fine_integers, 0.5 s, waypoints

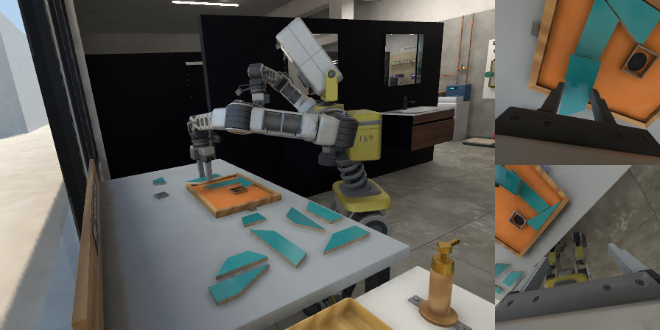R 300 -160 244, 0 0 -100, 0 -100 0, 110. L 521 24 70, 0 0 -100, -67 75 0, 49. Base. Camera 245 1093 386, 10 -96 -25, -99 -8 -8
29995,-15978,24388,31409,-5,-1,11000,52134,2447,7013,11194,-29337,-45,4938,0,0,0

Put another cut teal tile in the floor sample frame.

29981,-15976,24395,31419,-4,-2,11000,52270,-4207,5213,8714,-30197,-15,4042,-9,-5,1
